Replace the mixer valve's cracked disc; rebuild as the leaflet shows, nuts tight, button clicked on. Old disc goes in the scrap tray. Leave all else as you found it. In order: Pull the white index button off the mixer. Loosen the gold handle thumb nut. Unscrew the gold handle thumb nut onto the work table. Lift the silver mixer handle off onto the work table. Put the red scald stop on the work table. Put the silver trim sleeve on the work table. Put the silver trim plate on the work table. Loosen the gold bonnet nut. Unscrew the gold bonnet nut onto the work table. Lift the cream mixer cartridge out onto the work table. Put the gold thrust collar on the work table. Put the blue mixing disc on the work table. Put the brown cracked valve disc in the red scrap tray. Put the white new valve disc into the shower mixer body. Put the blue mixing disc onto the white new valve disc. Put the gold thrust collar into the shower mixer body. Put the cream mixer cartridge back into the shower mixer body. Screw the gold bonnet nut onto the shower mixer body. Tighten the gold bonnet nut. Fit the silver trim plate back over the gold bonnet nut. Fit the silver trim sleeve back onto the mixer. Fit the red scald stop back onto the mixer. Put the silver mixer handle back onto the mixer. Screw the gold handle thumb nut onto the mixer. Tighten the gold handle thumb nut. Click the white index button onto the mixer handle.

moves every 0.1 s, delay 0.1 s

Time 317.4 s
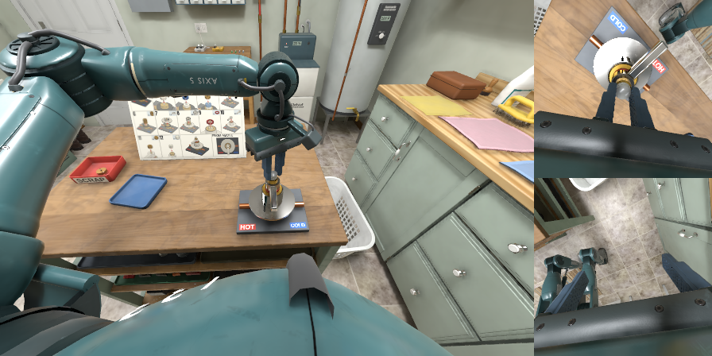C546 R622559280499600500598501482110e633523208 L506580328500600500415500448020e432523319 E510546

L500503501
L500499501
hold
hold
hold
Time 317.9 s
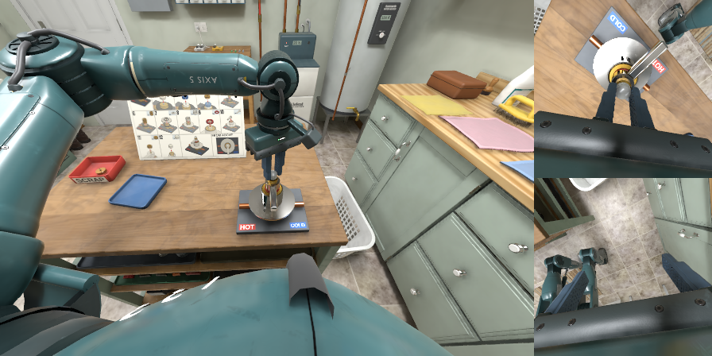C546 R622559280499600500598501482110e633523208 L506580328500600500415500448020e431523318 E510546

hold
L500500500500500500519
hold
hold
hold
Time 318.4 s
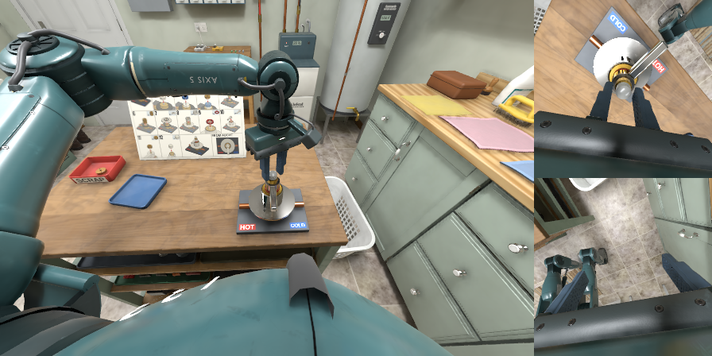C546 R622559280499600500598501482110e633523208 L506580328500600500415500448034e432523318 E510546

hold
hold
L500492500
L499483500500500500540
L493474497500500500540
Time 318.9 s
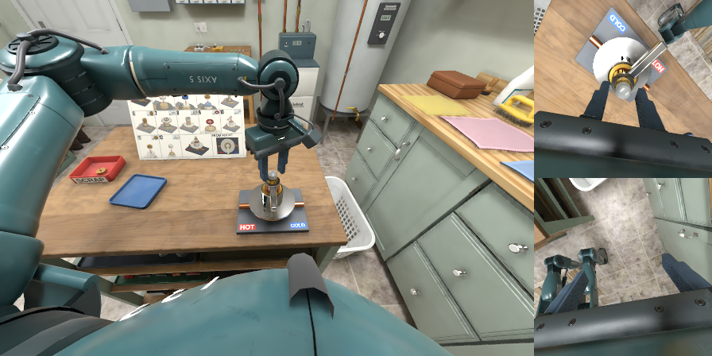C546 R622559280499600500598501482110e633523208 L506579328500600500415500448039e431523318 E510546

L485469494500500500540
L476468492500500500540
L469470489500500500540
L465473487500500500540e468488484
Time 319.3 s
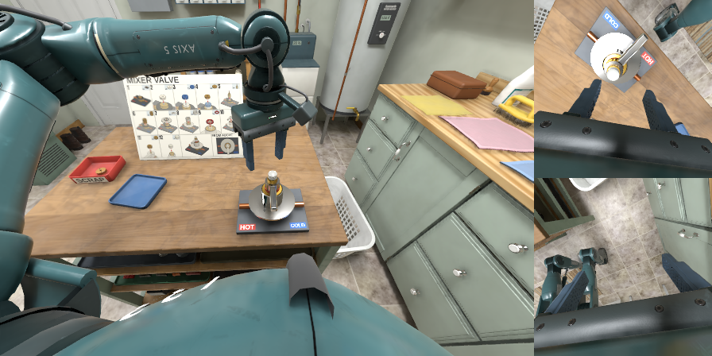C546 R622559280499600500598501482110e633523208 L500566326500600500415500448067e425518315 E510546

L466475487500500500534
L470480489
L476485492
L486492495
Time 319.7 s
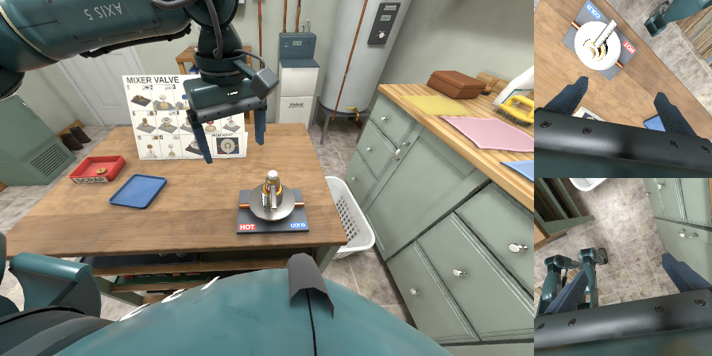C546 R622559280499600500598501482110e633523208 L485555321501600501415501448103e412514309 E510546

hold
L500500500
hold
hold
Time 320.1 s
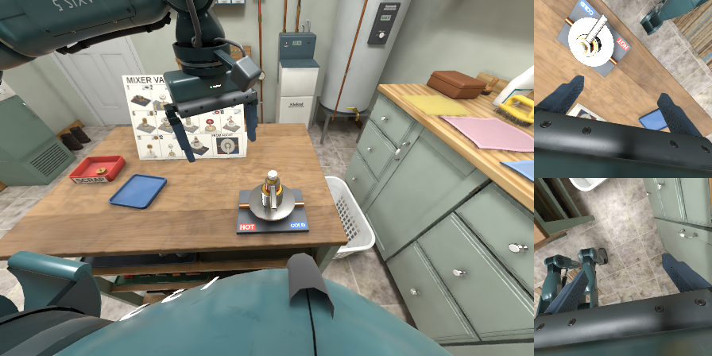C546 R622559280499600500598501482110e633523208 L482553319500600500415501448110e409514307 E510546

hold
hold
hold
hold
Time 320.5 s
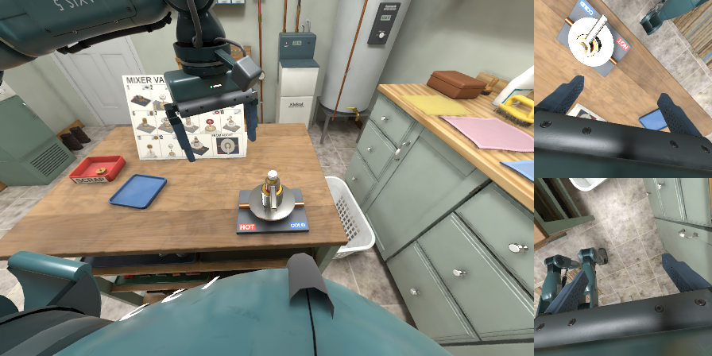C546 R622559280499600500598501482110e633523208 L482553319500600500415500448110e409514307 E510546

hold
hold
hold
hold
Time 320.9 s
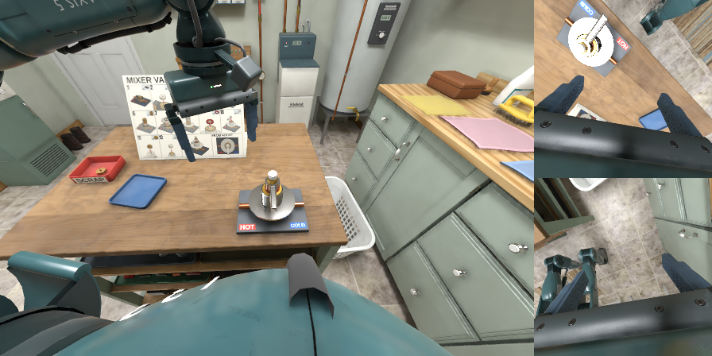C546 R622559280499600500598501482110e633523208 L482553319500600500415500448110e409514307 E510546

done
